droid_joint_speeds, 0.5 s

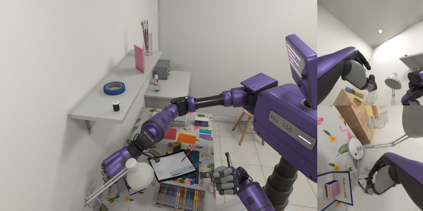R joints 78 30 -71 79 36 -65 1, 1050 -299 153, 36 -48 -80, 78 62 -2, 0, tips 28 63 195, 32 98 198, 11 78 113, -18 74 100, -38 72 91. L joints 33 8 -82 110 -98 -97 119, 604 -36 284, 98 -16 12, -1 -66 -75, 13, tips 30 -54 195, 30 -111 198, 11 -76 130, -18 -70 115, -37 -68 104. Torso joints 393. Camera 1043 527 1149, -28 -79 -54, -94 34 -1

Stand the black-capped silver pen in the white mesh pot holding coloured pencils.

[-0.07, -0.01, -0.01, -0.03, -0.06, 0.07, 0.03, 1.00, 0.000, 0.000, 0.000, 0.000, 0.000, 0.000, 0.000, 0.000, 0.000, 0.000, 0.000, 0.000, 0.000, 0.000, 0.000, 0.00, 0.00, 0.00, 0.00, 0.00, 0.00, 0.00, 0.92, 0.000, 0.000, 0.000, 0.000, 0.000, 0.000, 0.000, 0.000, 0.000, 0.000, 0.000, 0.000, 0.000, 0.000, 0.000, 0.000]
